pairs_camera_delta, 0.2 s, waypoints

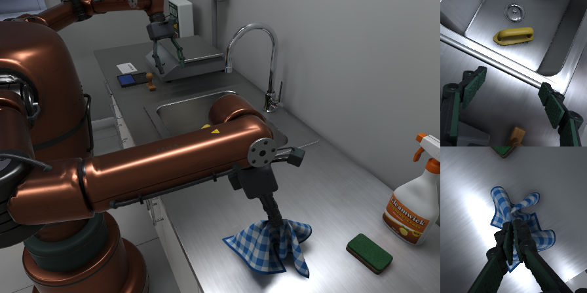R 118 152 675, 35 73 59, 9 60 -80, 4. L -202 -335 1317, 26 92 28, -79 37 -49, 90. Camera 1568, 0 -80 -60

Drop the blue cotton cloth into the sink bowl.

R: position x=-17 y=-76 z=+45 rotation rx=+0.1 ry=+0.1 rz=+0.0 grip=+3 | L: position x=+0 y=+0 z=+0 rotation rx=-0.2 ry=+0.1 rz=-0.2
